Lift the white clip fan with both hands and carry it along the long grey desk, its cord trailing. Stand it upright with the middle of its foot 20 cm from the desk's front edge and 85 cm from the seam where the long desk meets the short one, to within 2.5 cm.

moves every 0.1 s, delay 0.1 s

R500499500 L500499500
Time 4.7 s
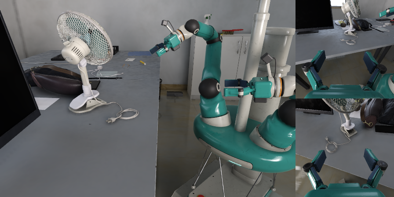C522 R508546504418551473472506596096e601538571 L565558413407512535535503594096e674515421

R493503496500500502500 L492496502502500500500
R481509491499500505495 L481490506504501499500
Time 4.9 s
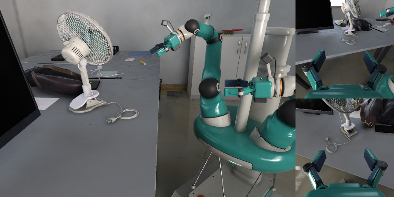C522 R508546504418551473472506596096e601538571 L564558413407512535535503594096e674515421

R470514487498498507500 L470486510506502499500
R464516487498496508500 L463483512508502499500
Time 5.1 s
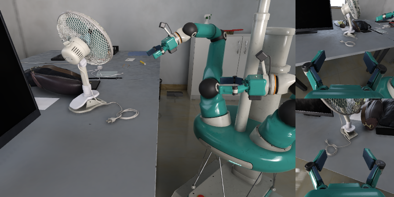C522 R503549502416547473472506596091e605533565 L559556415407512536536499593096e673515419

R466516490499496507497 L464484512508501499500
R473513494499496505500 L471487510507501499500
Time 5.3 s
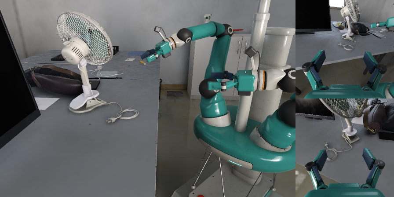C522 R495552499414542470469505595090e608525554 L551552418408511538537493593096e668514415

R480509496498496504500 L478489508506501500500
R481507498499497505500 L481489507505501500500
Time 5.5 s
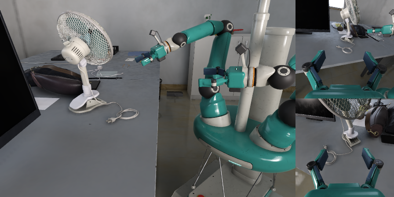C522 R490555498414539467466505594088e605520546 L545550420408510539538489592096e663514413

R477509498499496505497 L478489508505501500500
R470513497498493506500 L468486510507501499500
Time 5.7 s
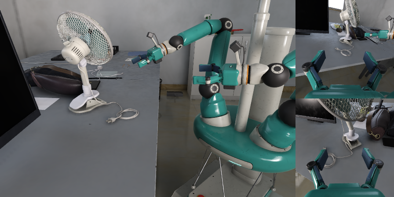C522 R485557498413536465464504593087e602518542 L541548421409508540539485591096e659514412

R463517497496490507496 L460482513509501499500
R460520499495489507500 L456481514509502499500
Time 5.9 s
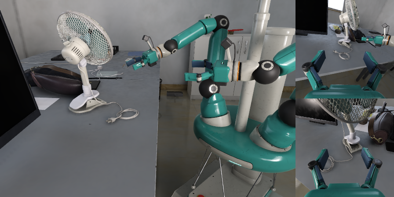C522 R478561497414531459458504591084e595514537 L533545424409507541539480590096e654514410

R461519502495489508497 L457481515509502499500
R462519503494488509500 L457481515510501499500
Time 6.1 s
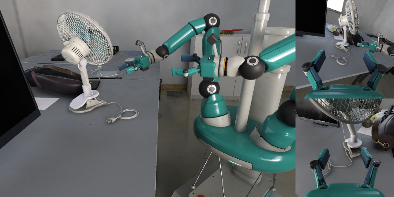C522 R469565497417525451450504587080e582512532 L524541427410505543541473587096e646514409

R463519504493488509497 L457481516510501499500
R464520504493488509500 L457482516510502499500
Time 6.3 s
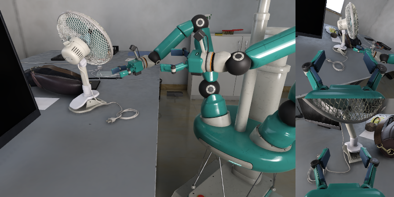C522 R461570498420518442442505582077e567513532 L515537431410503544541466585096e637514410

R465521504493488510496 L457482515510502500500
R465522505493489510500 L456483516510502500500
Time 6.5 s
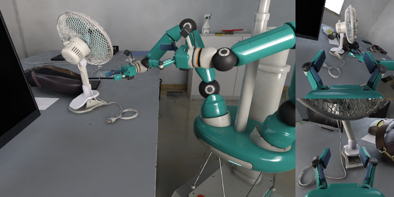C522 R453575499425510435435504576074e553518534 L505533434411500546542460581096e629516410

R468522505493490510500 L458485516509501499500
R474518503495491509500 L465489514508501499500
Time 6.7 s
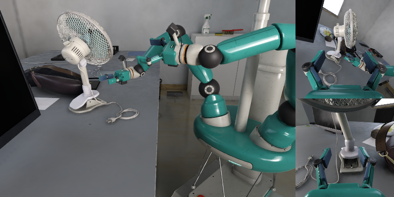C522 R445580500430501428428503570072e540526537 L495530438412498547543454578096e620518412

R482513501496494507500 L475492511506501500500
R491506501498497503500 L487495505
